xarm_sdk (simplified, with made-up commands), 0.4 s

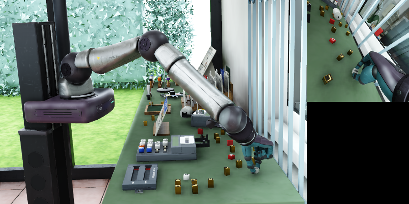R 696 -121 24, 8 13 -99, 50 85 15, 5, tips 15 31 125, 16 59 126, 7 44 68, -10 40 61, -21 40 55. Base. Camera 708 -1361 501, -25 95 -21, 97 25 -5
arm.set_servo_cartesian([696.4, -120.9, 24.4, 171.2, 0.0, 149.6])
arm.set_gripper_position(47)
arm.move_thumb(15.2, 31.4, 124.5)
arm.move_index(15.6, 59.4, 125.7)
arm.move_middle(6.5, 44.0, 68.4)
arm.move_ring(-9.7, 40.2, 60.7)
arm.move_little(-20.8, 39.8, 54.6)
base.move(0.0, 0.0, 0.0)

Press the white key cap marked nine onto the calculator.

arm.set_servo_cartesian([611.4, -85.1, 73.1, 171.2, 0.1, 161.1])
arm.set_gripper_position(0)
arm.move_thumb(16.1, 43.6, 121.3)
arm.move_index(17.1, 47.8, 122.1)
arm.move_middle(6.6, 44.0, 64.5)
arm.move_ring(-9.7, 41.2, 56.7)
arm.move_little(-20.9, 39.9, 52.0)
base.move(-0.2, 0.1, 0.0)
